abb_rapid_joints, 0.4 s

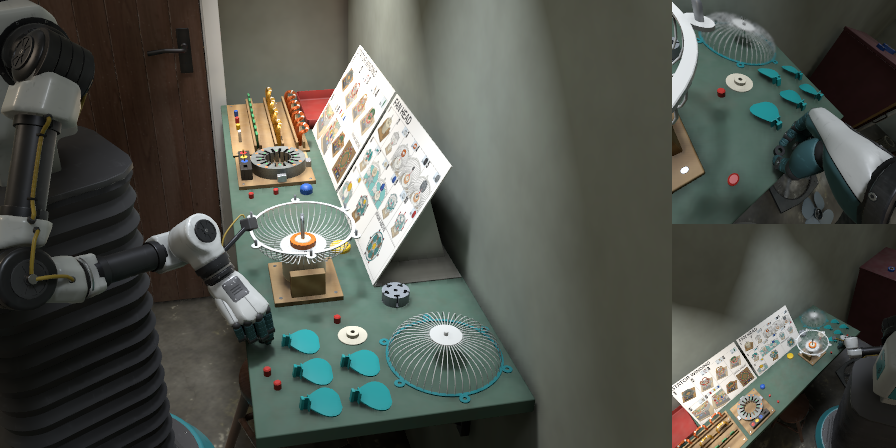R joints -38 23 118 -21 -77 113, 217 -417 15, 21 1 -98, 2 -100 0, 6, tips 15 32 124, 15 63 125, 6 43 74, -10 40 66, -21 39 60. Torso joints 439. Base. Camera -338 -1302 848, 55 67 -50, 77 -64 -1
MoveAbsJ [-37.7,23.4,118.3,-21.0,-77.2,112.6], vmax, fine, tool0;
g_MoveTo 6.0;
Set_thumb [14.8,31.9,124.5];
Set_index [15.3,62.6,125.4];
Set_middle [6.2,43.3,74.0];
Set_ring [-9.6,40.4,66.1];
Set_little [-21.5,39.1,59.5];
Set_torso [438.7];
Set_base [0.0,0.0,0.0];

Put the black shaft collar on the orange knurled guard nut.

MoveAbsJ [-38.9,25.8,122.0,-19.4,-80.2,113.2], vmax, fine, tool0;
g_MoveTo 0.0;
Set_thumb [15.9,43.0,121.3];
Set_index [16.5,52.4,122.2];
Set_middle [6.2,43.4,69.7];
Set_ring [-9.6,40.4,61.4];
Set_little [-20.5,39.1,56.5];
Set_base [0.1,0.1,0.0];
